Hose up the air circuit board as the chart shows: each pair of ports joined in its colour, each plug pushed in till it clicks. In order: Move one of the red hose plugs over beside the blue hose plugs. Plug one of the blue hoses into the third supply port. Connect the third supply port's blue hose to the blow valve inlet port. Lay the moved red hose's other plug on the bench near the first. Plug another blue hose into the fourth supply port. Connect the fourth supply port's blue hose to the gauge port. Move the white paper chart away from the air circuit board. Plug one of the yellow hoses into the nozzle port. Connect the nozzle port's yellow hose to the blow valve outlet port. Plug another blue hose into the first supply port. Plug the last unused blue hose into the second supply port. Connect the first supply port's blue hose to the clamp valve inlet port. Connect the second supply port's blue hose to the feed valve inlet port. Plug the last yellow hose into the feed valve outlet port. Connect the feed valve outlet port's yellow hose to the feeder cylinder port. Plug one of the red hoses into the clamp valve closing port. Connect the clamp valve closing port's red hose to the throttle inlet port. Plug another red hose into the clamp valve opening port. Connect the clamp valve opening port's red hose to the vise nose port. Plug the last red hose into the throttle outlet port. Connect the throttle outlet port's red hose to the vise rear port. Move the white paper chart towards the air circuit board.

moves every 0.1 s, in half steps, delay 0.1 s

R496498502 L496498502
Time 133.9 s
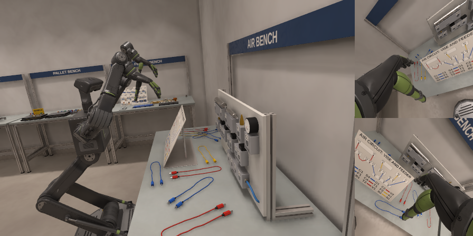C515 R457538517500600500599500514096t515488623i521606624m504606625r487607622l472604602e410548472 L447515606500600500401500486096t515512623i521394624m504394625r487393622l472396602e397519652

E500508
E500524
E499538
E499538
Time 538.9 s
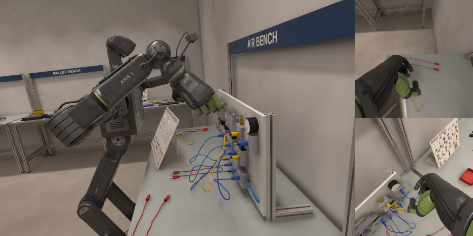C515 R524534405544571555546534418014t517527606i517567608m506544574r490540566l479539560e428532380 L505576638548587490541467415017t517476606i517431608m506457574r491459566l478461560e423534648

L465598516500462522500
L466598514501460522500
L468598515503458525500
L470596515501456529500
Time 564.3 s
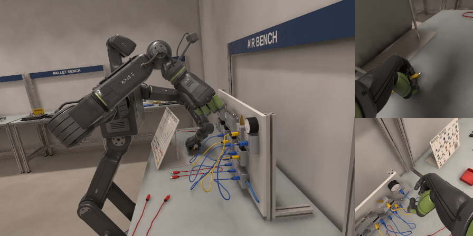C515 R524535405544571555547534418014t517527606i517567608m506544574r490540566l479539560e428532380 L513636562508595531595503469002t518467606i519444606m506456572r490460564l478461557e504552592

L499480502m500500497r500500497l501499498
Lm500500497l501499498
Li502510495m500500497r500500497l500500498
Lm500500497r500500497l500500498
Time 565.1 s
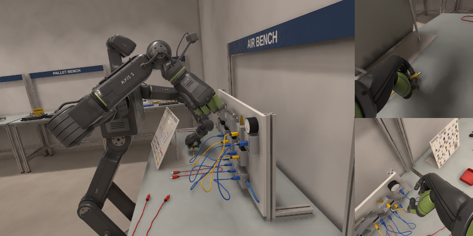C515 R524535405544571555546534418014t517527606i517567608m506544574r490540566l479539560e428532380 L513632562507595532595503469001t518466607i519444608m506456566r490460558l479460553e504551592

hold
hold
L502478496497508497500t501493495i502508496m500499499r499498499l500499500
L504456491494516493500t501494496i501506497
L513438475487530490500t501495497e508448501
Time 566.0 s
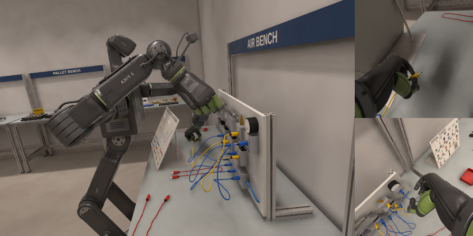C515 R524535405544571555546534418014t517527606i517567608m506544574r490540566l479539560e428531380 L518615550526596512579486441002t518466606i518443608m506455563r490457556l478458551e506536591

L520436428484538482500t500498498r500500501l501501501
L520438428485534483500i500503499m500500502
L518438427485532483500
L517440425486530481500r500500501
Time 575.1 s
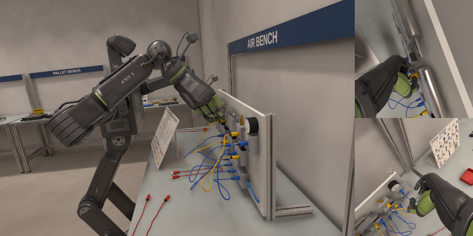C515 R524535405544571555546534418014t517527606i517567608m506544574r490540566l479539560e428531380 L547571488553564444492439421003t519465606i518440611m506455563r489457556l478458551e507516566

L462504497t499509501i499491498m500501505r500501502l501502502
L476500501t498508501i499493497m500502507r500502506l500501503
Lt500502500i500498498m500501509r500501504l501502506
Lt500498499m500500506r500501503l500501503
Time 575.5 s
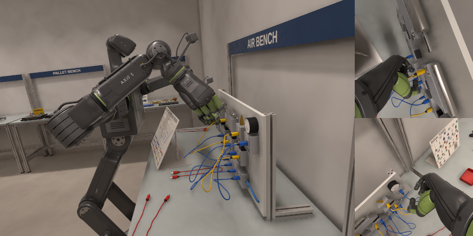C515 R524535404544571555546534418014t517527606i517567608m506544574r490540566l479539560e428531380 L542572487553564444492439421014t517474607i517432608m506457569r490459561l478460554e507516566

Li500503500m500499504r500500502
Ll500500502
Lm500500502r500500502
Lt500492500i501506499r500501504l501501504
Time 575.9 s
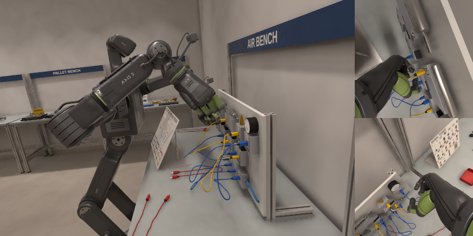C515 R524535405544571555546534418014t517527606i517567608m506544574r490540566l479539560e428531380 L542572487552564444492439421010t518471606i517435608m506456573r490459563l478460557e507516566

Lt500497500
Lt500497500i501505500
Lt500499500i500504500
hold
Lt500498500
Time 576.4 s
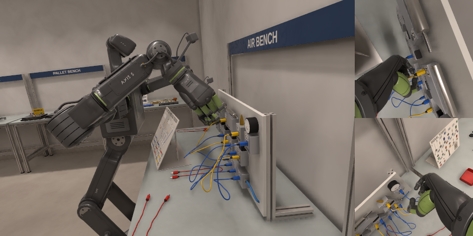C515 R524535405544571555546534418014t517527606i517567608m506544574r490540566l479539560e428531380 L542572487552564444492439421002t518466606i518441608m506457574r490460566l479461560e507516566

Lt500497500
Lt500497498i501504498m500500499r500500499l500499499
Lt500498500i500501500m500499500r501500500
Lt500497498i501505498m500500499r500500499
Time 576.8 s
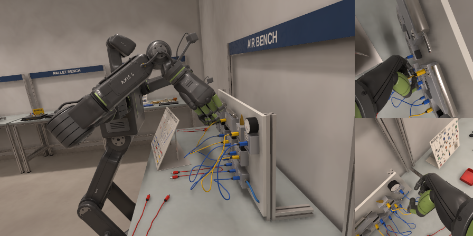C515 R524535405544571555546534418014t517527606i517567608m506544574r490540566l479539560e428531380 L542572487552564444492439421000t518463606i519444607m506457574r490460565l479461559e507516566

L501498503t501491495i502509495m500500497r500500497l501500497
L508498501t501495497i501506497
L513496501t500498499i500503499m500500497r500500497
L518496503m500500497r500500497l501500498
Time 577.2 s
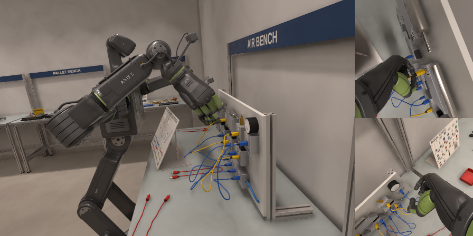C515 R524535405544571555546534418014t517527606i517567608m506544574r490540566l479539560e428531380 L543572487552565444492439421000t517462604i519446606m506457571r490460563l479461557e507516566

L520498504m500500497l500500498
L521498502t502498500m500500497r500500497l500500498
L523498503m500500497l500500498
hold
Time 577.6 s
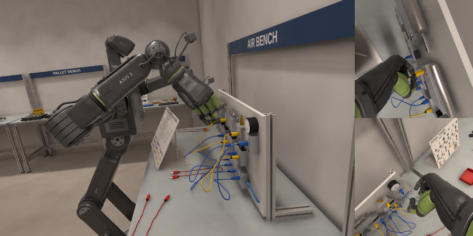C515 R523534405544571555547534418014t517527606i517567608m506544574r490540566l479539560e428531380 L543572487552565444492439421000t516462604i519445606m507456567r490460560l479461554e507516566

L516498504t502497500m500500497r500499498l500499498
L503498503
L498498504m500499498
L499498502r500499499l500499499
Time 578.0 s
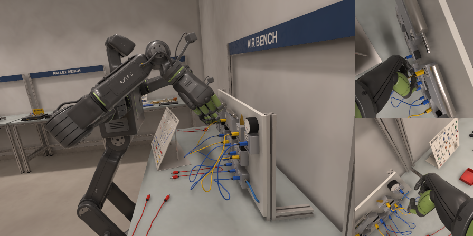C515 R524535404544571555546534418014t517527606i517567608m506544574r490540566l479539560e428531380 L543572487553564444492439421000t517462605i519445607m507456564r490460558l478460552e507516566

Lt501498499
Lt501499500i500502500m500500501r499498500l500499500
Lm500500502r500499501l501500501
L494490508500502500500t501500500i500501500r500500501
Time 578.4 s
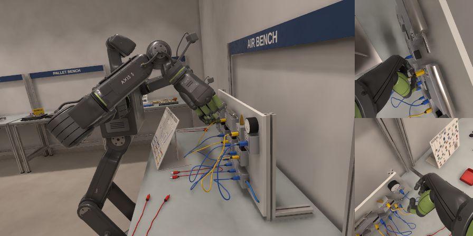C515 R524535405544571555546534418014t517527606i517567608m506544574r490540566l479539560e428531380 L543572487553564444492439421000t517463605i519445607m507456565r490458557l478459552e507516566

L482478523501504498500t500505501i499495500m500502504r500501504l501502503
L472466547503510497500t500509500i499490500m500502505r500501504l501503504
L469456574506516496500t500511502i499488500m500500507l500501506
L475454596509518495500i499492500m500499505r500500502l500500504
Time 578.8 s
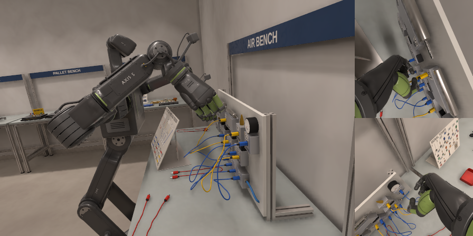C515 R524535404544571555546534418014t517527606i517567608m506544574r490540566l479539560e428531380 L539566496550565442485441421008t517470606i518436608m507457570r490459562l479461556e506511576

L482458603509520495500t500503500m500499504r500500502l500500503
L488466606509522495500r500500502
L490470606511522494500r500500502l500500501
L489474604511520494500r500500502
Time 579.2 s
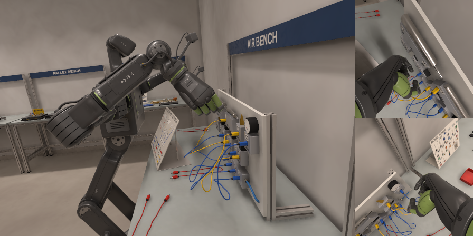C515 R524535405544571555547534418014t517527606i517567608m506544574r490540566l479539560e428531380 L536558518544567440470448420014t517473606i517433607m507456574r490459564l479461559e498508600

L486474605509518493500
L485474607507518494500e426504603
L487474607507518494500
L485478607509516495500
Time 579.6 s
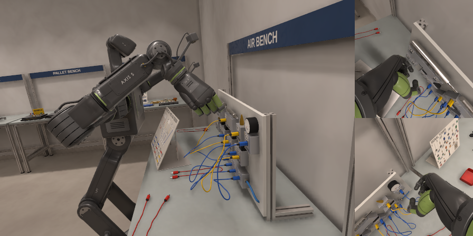C515 R524535405544571555547534418014t517527606i517567608m506544574r490540566l479539560e428532380 L533553541539568438457454422014t517473606i517433608m507456574r490459565l479461560e482509623

L485478607507516494500
L484476604507516494500
L484476604507514494500
L484478604507514494500
